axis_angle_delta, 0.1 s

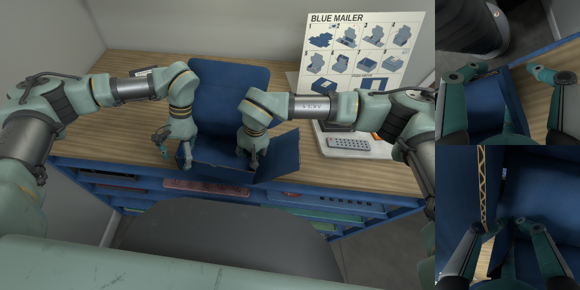R 458 -52 878, 12 -4 -99, 44 90 2, 2, tips 0 -7 146, 5 8 146, -7 8 147. L 401 164 899, -35 6 -94, -6 100 8, 73, tips 0 46 146, 39 -23 146, -39 -16 146. Base. Head 7 55. Camera 95 8 1430, 57 7 -82, 13 -99 0

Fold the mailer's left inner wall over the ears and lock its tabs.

right position: 0.0 -0.4 -1.1; rotation: -0.88 0.48 -0.01 0.7; gripper: 0.0; thumb: 0.0 0.2 -0.1; index: 0.0 -0.6 0.0; middle: 0.2 -0.5 -0.2
left position: 0.1 0.1 -0.1; rotation: 0.71 0.13 -0.70 1.4; gripper: 7.0; thumb: 0.0 0.0 0.0; index: -0.1 0.0 0.0; middle: -0.1 2.2 -0.5
base: 0.0 0.0 0.0
head: 0.1 -0.1
